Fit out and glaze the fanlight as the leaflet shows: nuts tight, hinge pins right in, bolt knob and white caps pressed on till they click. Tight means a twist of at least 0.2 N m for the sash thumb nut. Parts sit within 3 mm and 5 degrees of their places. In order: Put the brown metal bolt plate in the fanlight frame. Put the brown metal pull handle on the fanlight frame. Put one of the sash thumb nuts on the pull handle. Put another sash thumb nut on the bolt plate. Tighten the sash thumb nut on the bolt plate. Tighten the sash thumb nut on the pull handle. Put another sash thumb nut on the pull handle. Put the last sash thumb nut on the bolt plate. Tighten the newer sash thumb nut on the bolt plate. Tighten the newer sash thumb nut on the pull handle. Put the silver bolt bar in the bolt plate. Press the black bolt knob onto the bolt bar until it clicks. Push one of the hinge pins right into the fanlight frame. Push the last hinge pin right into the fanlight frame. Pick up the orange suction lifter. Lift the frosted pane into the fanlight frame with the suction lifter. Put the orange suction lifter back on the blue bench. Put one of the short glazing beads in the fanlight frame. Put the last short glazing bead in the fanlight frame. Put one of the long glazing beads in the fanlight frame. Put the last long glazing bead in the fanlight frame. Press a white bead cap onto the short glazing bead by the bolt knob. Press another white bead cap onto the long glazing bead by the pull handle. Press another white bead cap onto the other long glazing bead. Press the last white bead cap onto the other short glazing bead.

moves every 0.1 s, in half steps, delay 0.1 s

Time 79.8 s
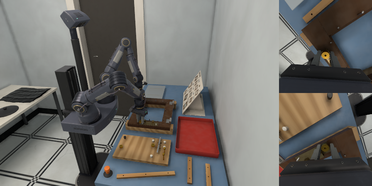C527 R493710533500600500411500545031e467601479 L491709614501600500577499436031e468579635

R498498500500564500500 L498498500498386500500
R498498500500606500500e494478523 L500500500498386500500
R496498499500614500500 L498498500500386500500
R496498501500616500494 L498498500500384500500
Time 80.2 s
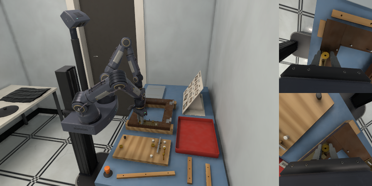C527 R493710533500600501453500588023e466597483 L491709614501600500599499514031e469577630

R496498501500616500514e493478531 L496498499500384500500
R496498501500614500508 L496500499498388500500
R496498501500598500500 L498500500498404500486
R498498502500520500500 L498498500500480500500
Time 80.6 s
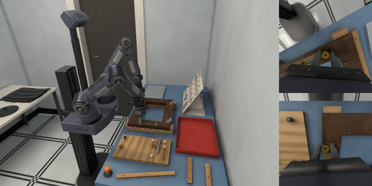C527 R493710533500600500531500595037e464592490 L491709614501600500558500581031e469576623

R498500498500436500500 L498498498502564500500
R498500498500394500500 L498498498502606500500
R498500500500386500500e511528459 L498500500500614500500
R498498500500388500500 L498500500500614500500
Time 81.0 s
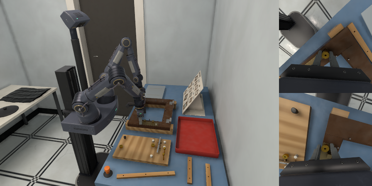C527 R493710534500600500471500596031e466596485 L491709614501600500594500533024e469577628

R498498498500384498500 L498500500500616498500
R498500500500384498500 L498498500502616498500
R498500500500402500486e506526475 L498498500502612500500
R500498500500478500500 L498498500500614500500
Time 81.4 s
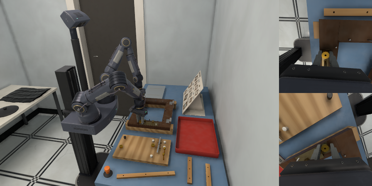C527 R493710533500600500411500545031e467601479 L491709614501600500587499451024e468579635

R498498500500564500500 L498498500500612500514
R498498500500606500500 L498498500500616498507
R498500500500612500500e496480526 L498498500500596498500
R496500499500612500500 L498498500500518500500
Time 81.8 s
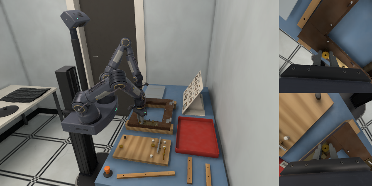C527 R493710533500600500453500588023e466597483 L491709614501600500527499404035e466581640

R496500501500616500508 L498500498500438500500
R496500501500616500500 L498500498500394500500
R496500501502598500500 L498498500500388500500
R496498501502522500500e502502502 L498498500498386500500
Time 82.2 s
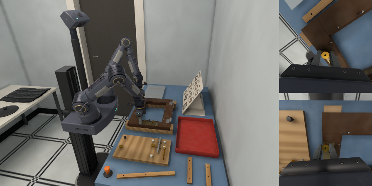C527 R493710533500600500531500595023e464592490 L491710614501600500577500436031e467579636

R496498501500438500500 L498498500498384500500
R498500498500394500500 L498498500500386500500
R498500500500386500500 L498498498500386500500
R498498500500386500500e510530465 L498500498500388500500
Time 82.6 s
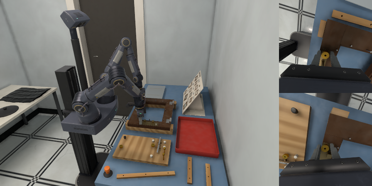C527 R493710533500600500471500596031e466595485 L491709614501600500599499514031e468577630

R498498500500384498500 L496500499500386500500
R498500498500388498500 L498498500498388500500
R498500500500396500500 L498498500498394500500
R498498500500432500500 L498498500500432500500
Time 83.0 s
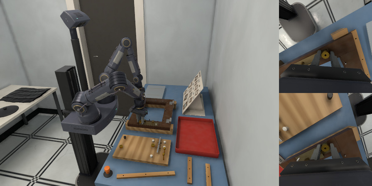C527 R493710533500600500410500544031e467601479 L491709614501600500557500582031e470576623

R498498500500474500500 L498498500500476500500
hold
L498500500500500500500
R498500500
